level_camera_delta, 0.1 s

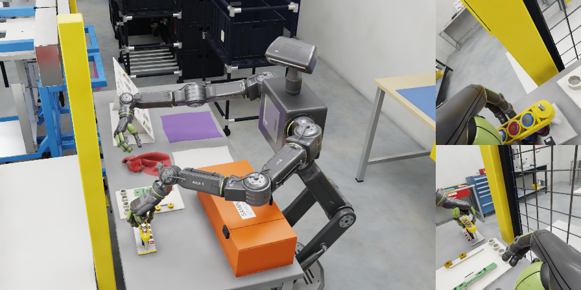R -309 1115 1653, 54 66 -52, -61 -12 -78, 40, tips 15 19 125, 24 74 125, 7 74 125, -10 40 66, -22 39 59. L -230 1183 1280, -1 100 -1, 95 1 31, 28, tips 15 -24 124, 24 -67 125, 6 -67 125, -10 -43 56, -22 -42 51. Base. Camera 1257, 2 55 83, 100 -3 0

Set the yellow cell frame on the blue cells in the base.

R500500500500500500501t500500500m500500500r500500500l500500499 L500501500500500500502t500502500i500498500m500498500r500500500l500500500 B500500500
